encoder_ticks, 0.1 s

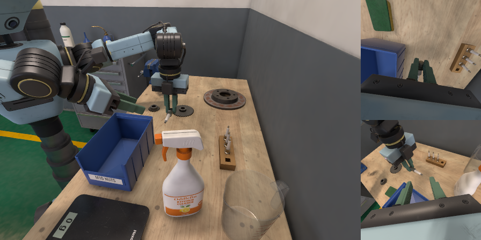R joints 103 -6 -90 63 -54 44 -30, 459 264 250, 0 82 -58, 100 0 0, 45. L joints 128 70 -119 103 104 -93 -15, 407 404 163, 1 -1 -100, 72 70 0, 13. Torso joints 274. Camera 866 133 489, -68 46 -57, 56 83 0
3217,1975,1021,2763,1439,2548,1706,45,3501,2841,695,3223,3227,985,1876,13,274

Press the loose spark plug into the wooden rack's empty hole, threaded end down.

3217,1975,1021,2763,1439,2548,1705,45,3481,2798,720,3184,3243,982,1731,0,274
